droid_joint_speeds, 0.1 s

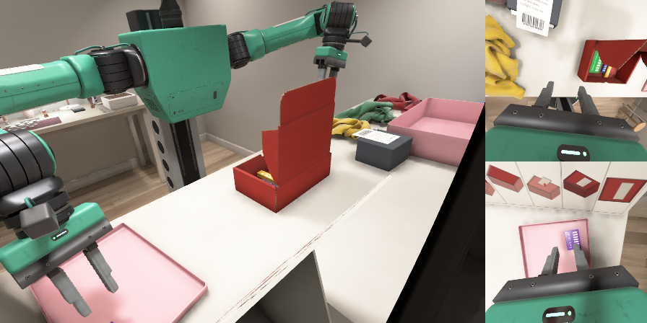R joints 89 75 -95 97 86 -64 8, 615 -494 872, 32 8 -94, 26 -97 0, 30. L joints 112 61 -104 117 111 -79 54, 500 247 995, 0 -25 -97, 0 -97 25, 50. Torso joints 554. Base. Camera 940 -463 1184, -69 55 -46, 66 75 -9

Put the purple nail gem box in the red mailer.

[-0.02, 0.01, 0.00, -0.02, 0.00, 0.02, -0.03, 0.73, 0.00, 0.00, 0.00, 0.01, 0.00, 0.00, 0.00, 0.55, 0.000, 0.000, 0.000, 0.00]
